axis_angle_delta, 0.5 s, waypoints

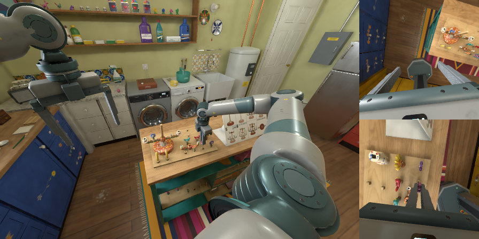R 422 -561 88, -5 -11 -99, -91 42 0, 11. L 519 -63 430, 0 0 -100, 0 -100 0, 128. Camera 119 -63 684, 59 -55 -59, -68 -73 0

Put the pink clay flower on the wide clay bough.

right position: 8.9 9.0 8.1; rotation: -0.46 0.83 0.31 0.2; gripper: 0.7
left position: 0.1 0.0 0.0
